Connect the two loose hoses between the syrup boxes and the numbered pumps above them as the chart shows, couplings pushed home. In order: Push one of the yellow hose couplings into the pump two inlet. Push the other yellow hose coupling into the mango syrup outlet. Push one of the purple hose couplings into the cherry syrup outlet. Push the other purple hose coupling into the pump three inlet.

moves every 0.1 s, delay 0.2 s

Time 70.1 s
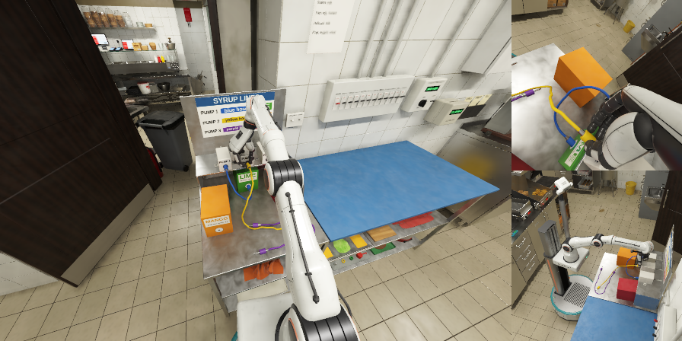C540 R487638430519597512412522459011t525551676i534585678m509582678r486558588l470556580e519583341

R505504504498499511500t497503499m499495497
hold
hold
hold
R498504502503501493500
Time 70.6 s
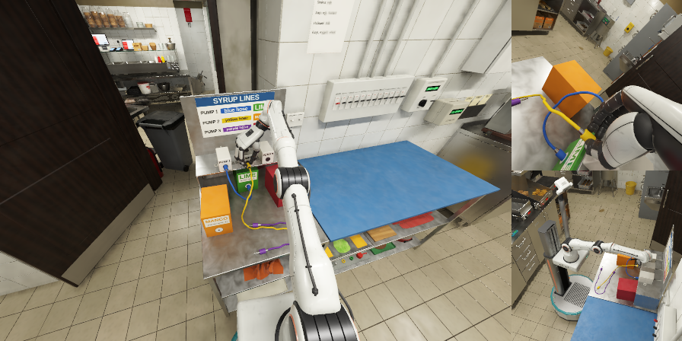C540 R488637431497600505409499458011t525553675i534586679m510584679r486558588l470556580e526593346

R495504502505501486500
R494505502506500482500
R495505503506500481500
R495505503506500481500
R496506504506500484500
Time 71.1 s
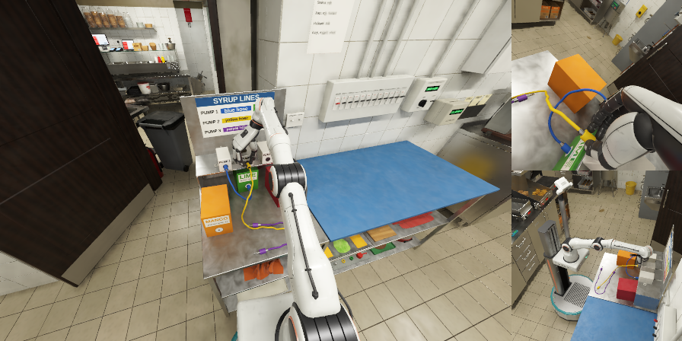C540 R487638431513599509410516459011t525551676i534585678m509582677r486558588l470556580e520587343

R500505505502500496500
R505503507498500510500
R508503509497500517500
R508503509497500518500e520536518
R507504507497500517500e518551520
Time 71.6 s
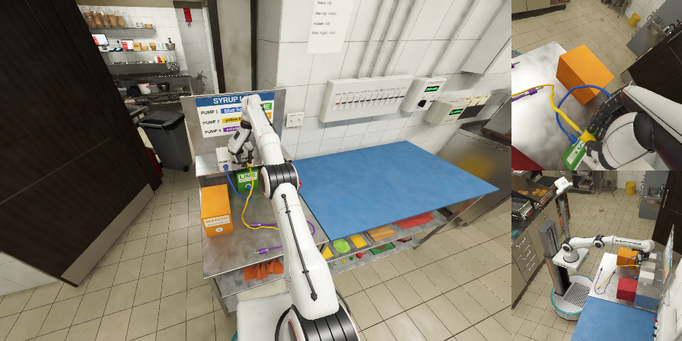C540 R487638431526596512413528460011t524551676i534584678m510581677r486558588l470556580e516587343

R504505506498500511500e513536511
Re504512503
hold
hold
Rt498502500i499495499m499496498e501491496
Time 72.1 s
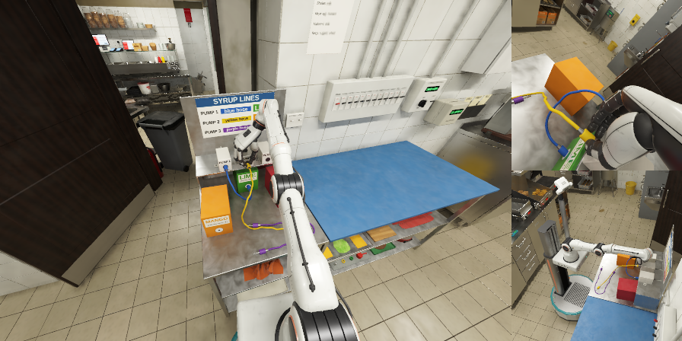C540 R488638432503600506409505458011t524553675i534586679m511585679r486558588l470556580e523602348

R500504504t499501500i500498500m499499500e501476492
R500504503t500499500i500501500m500501500e502475491
R501505502t500499500m500502500e502481493
Rt500498500i500502500m500502500e501489495
R501504501t500498500i500502500m500503500
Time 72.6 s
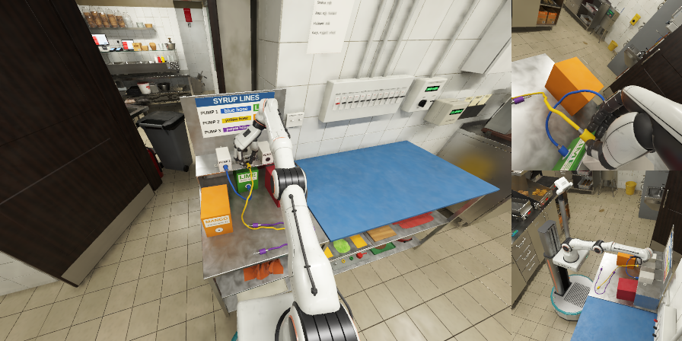C540 R488638431504600506409506459012t524552675i534586679m511585679r486558588l470556580e523593345

R501503499502501501500t500494500i500505499m500508500r500500501l500500501
R502502496503502502500t498488501i499507499m499512500r500500503l500500502
R502500494503503502500t497487501m499511500l500500502
R502500494503504502500t498494501i499502500m498507500r500500504l500500502
R502500495503503503500i500499500m498499500r500500504l500500502
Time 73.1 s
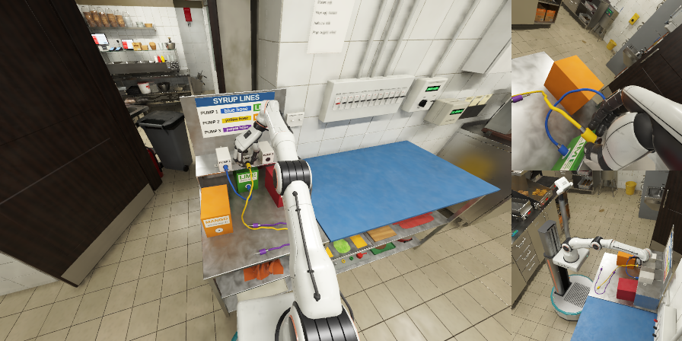C540 R488639430502600508409505460027t524545676i534593678m511592678r486558589l469556580e525582340

R503499495503503503500m499496500r500499504
R503499495502503502500r500499503l501500502
R502499495502503502500r500499501l501499501
R502500495503503502500r500500499l501499501
R502500495503503502500
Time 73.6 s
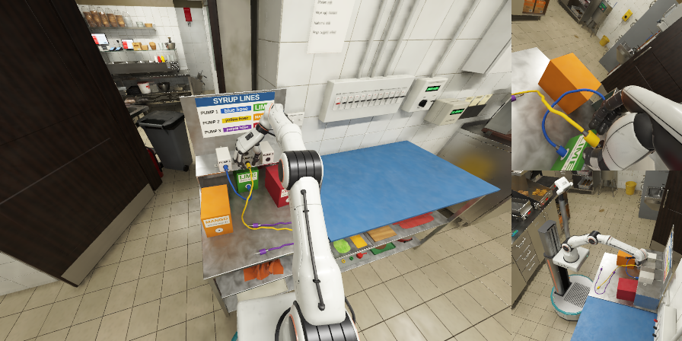C540 R489639428499599513406503466035t522538677i534594678m509595678r486557595l469556583e527570333

R502499495502503502500
R502500495502503502500
R503500494503502502500
R503501492502502502500
hold
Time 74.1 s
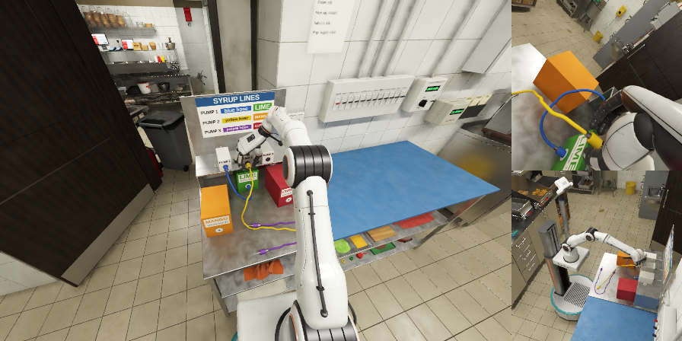C540 R489640427496598517404501472035t522538677i534594678m509594678r486557594l470555584e528562327

hold
hold
hold
R501498499t500503500i500497500m500497500
R501497499501500500500t500506500i500495500m500494500
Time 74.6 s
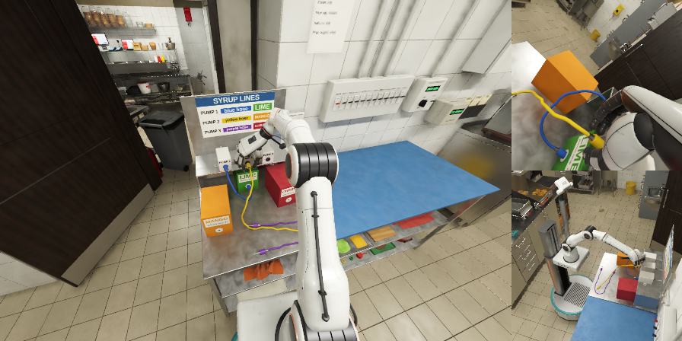C540 R490640425495598519404500474035t522538677i534594678m509594678r486557594l470555584e529559324

Ri500495500
Rt499505500i500495500m500494500
Rt499505500i500495500m500494500
Rt500505500i500495500m500499500
Rt500505500i500495500
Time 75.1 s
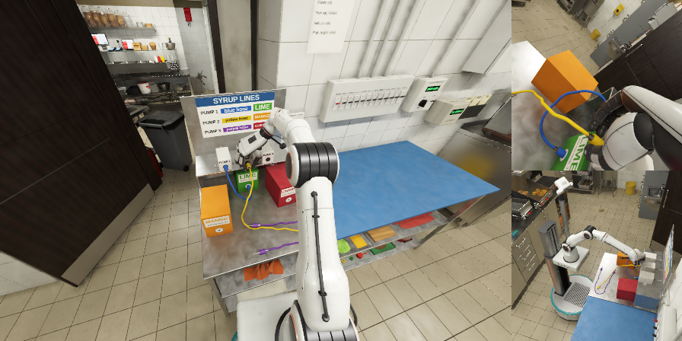C540 R490640425495598520404500474022t521545677i534588678m509588678r486557594l470555584e529559324

Rt500500499i500495500
Ri500495500
Rt500506498i500498499m500496498
Rt502519495i499494497m499491496r500501496l500501497
Rt503530491i497488495m499486494r500500496l501500496
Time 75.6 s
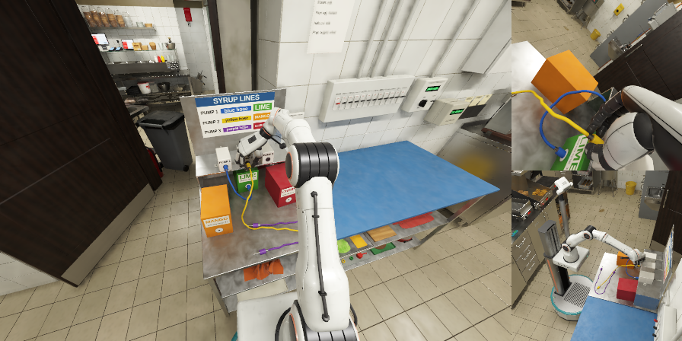C540 R490640425495598520404500474017t521547676i534582679m509588678r486557594l470555584e529559324

Rt503532489i497486495m499485494r500500496l501501496
Rr500500496l501501496
Rt503530488r500500496
Ri497485494m499484493r500500496l501501497
Rr500501496l500501497
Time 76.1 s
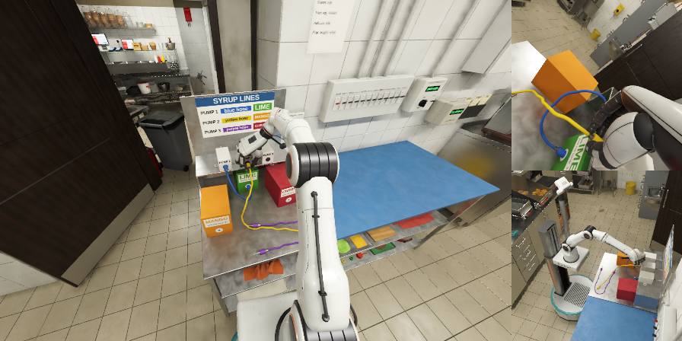C540 R490640425495598520404500474012t521551676i534582678m509587678r486557588l470557579e529559324

hold
R499499500r500501496l500501497
R499499501
R498500503501500496500r499501497l500501497
R495500504503500489500
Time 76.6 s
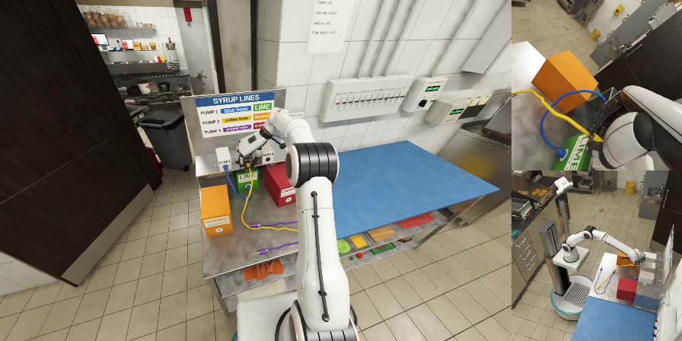C540 R490640425495598520404500474012t521551676i533582678m508587678r486558583l470558575e529559324

R493500504505500484500
R493500505506500482500r500502499
R493501506506500482500
R493501507507501482500
Rr499502499
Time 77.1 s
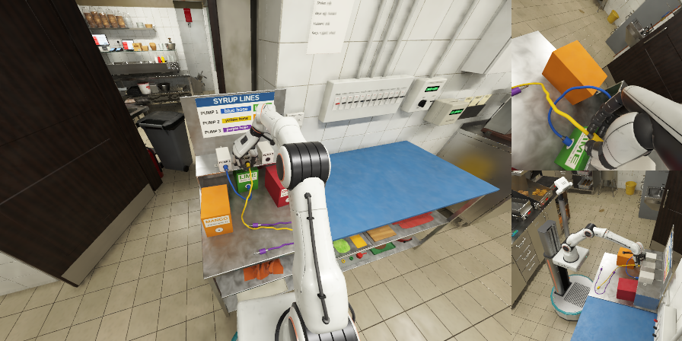C540 R489640426518595525407524474012t524551676i534582678m509586677r486559580l469559572e523558324

R500500509500500504500
R503499511497500514500
R504499512496500518500
R504500513496501519500
R504501513496501519500
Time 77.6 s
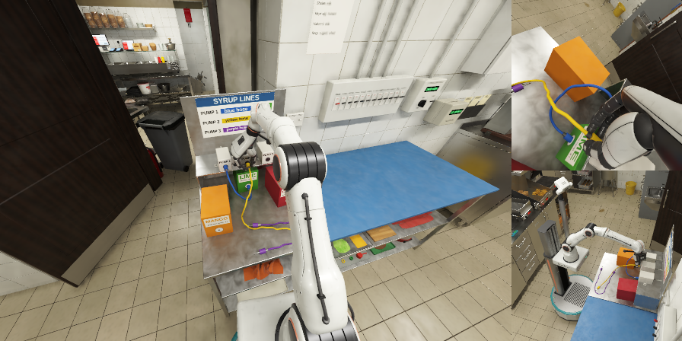C540 R488639427517595525407524473012t526550677i534582678m509585677r485561580l469559572e521558324

R502501513497501514500
hold
hold
hold
R495501510504502493500
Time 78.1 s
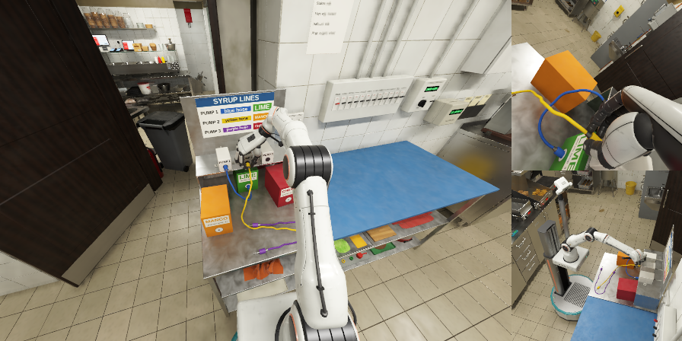C540 R489639428495598518404500472012t527551676i535583678m509586677r485561579l469559572e528563329

R493501510506502486500
R492502510507501482500
R492502510507501482500
R492503509507502482500
R494504506506502484500
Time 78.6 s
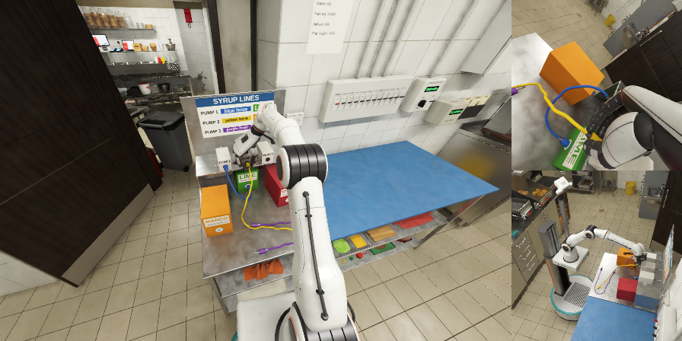C540 R488639429515596524406521473012t526551676i535583678m508586677r485561579l469559572e523561327

R497503508502501496500
R502501509498500510500
R504500510497500517500
R504501510496501518500
R504501511496501518500
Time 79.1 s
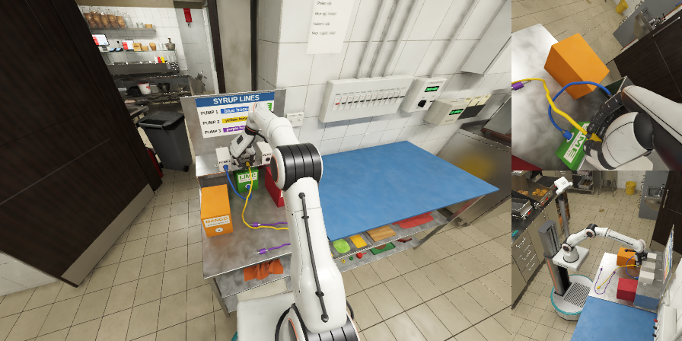C540 R488639429520595525407527473012t526550677i534582678m508585677r485562580l469559572e520560325

R504501510496501517500
R502501509498501511500
hold
hold
R499501503
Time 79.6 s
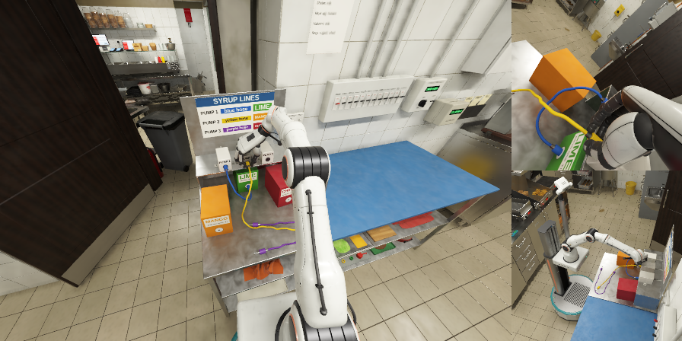C540 R488639430495598518404500472012t526551676i534583678m509586677r485561579l469559572e527565330

R500501499
R501501497501502501500
R501501496
R501501496
hold
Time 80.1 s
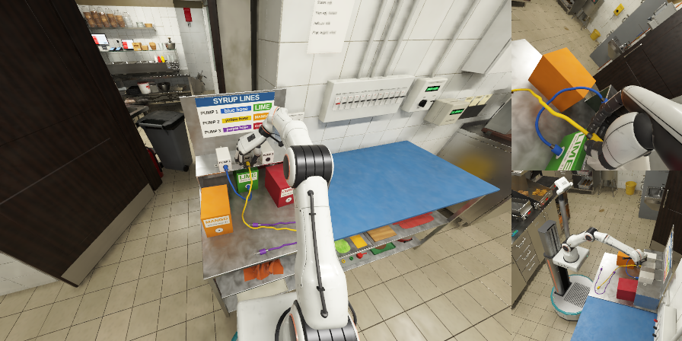C540 R489639429495598520404500473012t524551676i534582678m508586677r485561579l469559572e528563328

hold
R501500497t501526490i498488496m500489495r500499501l500500501
Rt499507496i500502499m501501498r500499502l501498505
R501499497t498485500i501516500m501514500r500498507l501497510
Rt498477501m501519501r500497508l501498507
R500497498t499475501i500521501m500519502r500498506
